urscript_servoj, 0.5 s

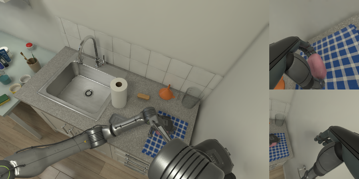R joints 122 7 34 13 -115 27, 709 44 630, 0 0 -100, 100 0 0, 114, tips 18 -13 147, 25 124 148, 5 125 149, -15 125 145, -33 123 122. L joints 58 21 62 28 -82 -20, 876 288 79, 4 12 -99, -90 44 1, 80, tips 18 -7 148, 28 -104 149, 7 -105 149, -12 -51 67, -26 -49 61. Torso joints 739. Camera 508 31 1088, 26 50 -83, 93 -35 7
servoj([2.1306, 0.1185, 0.5915, 0.2341, -1.9988, 0.4675]) # right
rq_move(0) # right
set_thumb([0.018, -0.013, 0.147]) # right
set_index([0.025, 0.124, 0.148]) # right
set_middle([0.005, 0.125, 0.149]) # right
set_ring([-0.015, 0.125, 0.145]) # right
set_little([-0.033, 0.123, 0.122]) # right
servoj([1.0044, 0.3727, 1.0754, 0.4850, -1.4245, -0.3533]) # left
rq_move(77) # left
set_thumb([0.018, -0.007, 0.148]) # left
set_index([0.028, -0.104, 0.149]) # left
set_middle([0.007, -0.105, 0.149]) # left
set_ring([-0.012, -0.051, 0.067]) # left
set_little([-0.026, -0.049, 0.061]) # left
set_torso([0.739])

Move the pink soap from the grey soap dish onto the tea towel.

servoj([2.1309, 0.1181, 0.5922, 0.2344, -2.0001, 0.4683]) # right
servoj([1.0156, 0.3140, 0.9135, 0.4176, -1.2581, -0.3675]) # left
rq_move(109) # left
set_thumb([0.018, -0.020, 0.148]) # left
set_index([0.028, -0.098, 0.149]) # left
set_middle([0.007, -0.098, 0.148]) # left
set_little([-0.025, -0.049, 0.061]) # left
